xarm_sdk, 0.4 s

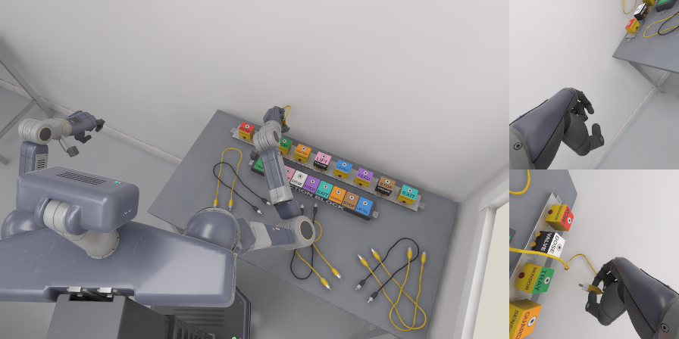R 621 -395 172, 42 -66 -63, 84 55 -1, 2, tips 18 33 107, 19 56 110, 6 45 63, -10 43 56, -22 42 51. L 524 287 227, 23 15 -96, -77 64 -9, 11, tips 18 -29 107, 18 -65 107, 6 -44 74, -10 -40 66, -21 -39 59. Base. Camera -174 -338 1236, 49 4 -87, 3 -100 -3
right.set_servo_cartesian([620.5, -395.1, 171.8, -178.7, 51.1, 124.3])
right.set_gripper_position(20)
right.move_thumb(17.9, 33.0, 107.4)
right.move_index(18.7, 55.9, 109.5)
right.move_middle(6.2, 44.6, 62.6)
right.move_ring(-10.1, 42.7, 56.0)
right.move_little(-21.8, 42.0, 51.3)
left.set_servo_cartesian([523.8, 286.7, 227.1, -174.9, 15.0, -128.5])
left.set_gripper_position(95)
left.move_thumb(17.6, -28.8, 106.6)
left.move_index(17.8, -65.3, 107.3)
left.move_middle(6.5, -43.8, 74.2)
left.move_ring(-9.8, -40.0, 65.8)
left.move_little(-21.1, -38.9, 59.4)
base.move(0.0, 0.0, 0.0)

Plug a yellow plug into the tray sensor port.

right.set_servo_cartesian([622.1, -401.3, 135.6, -178.5, 60.7, 121.8])
right.set_gripper_position(0)
right.move_thumb(20.3, 55.7, 93.0)
right.move_index(23.4, 32.9, 92.1)
right.move_middle(6.1, 44.6, 62.5)
right.move_ring(-10.6, 42.1, 56.4)
right.move_little(-21.4, 41.9, 51.3)
left.set_servo_cartesian([523.7, 287.1, 227.0, -174.9, 15.1, -128.5])
left.set_gripper_position(92)
left.move_thumb(17.6, -28.7, 106.6)
left.move_index(17.8, -65.1, 107.2)
left.move_middle(6.4, -43.0, 74.8)
left.move_ring(-9.9, -40.2, 65.3)
left.move_little(-20.8, -38.9, 59.4)
base.move(0.1, 0.1, 0.0)
